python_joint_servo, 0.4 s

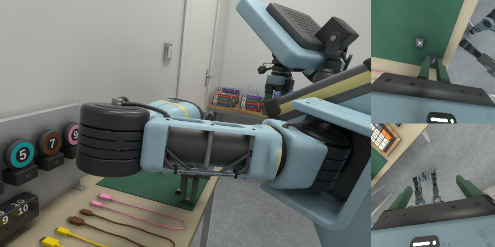R joints 152 43 -81 129 -55 98 -90, 331 -156 233, 0 0 -100, 0 -100 0, 110. L joints 132 60 -104 139 -92 82 15, 358 232 20, 0 0 -100, -90 -44 0, 17. Torso joints 318. Base. Camera -35 717 398, 64 -72 -27, -73 -68 10
right.servo_j([2.658, 0.751, -1.415, 2.247, -0.956, 1.710, -1.571])
right.gripper.move(0.110)
left.servo_j([2.297, 1.041, -1.819, 2.425, -1.606, 1.439, 0.262])
left.gripper.move(0.017)
torso.move(0.318)
base.move(0.000, 0.000, 0.000)

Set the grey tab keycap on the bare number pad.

right.servo_j([2.650, 0.753, -1.421, 2.252, -0.964, 1.704, -1.571])
left.servo_j([2.334, 0.894, -1.762, 2.269, -1.503, 1.465, 0.245])
left.gripper.move(0.000)
torso.move(0.321)
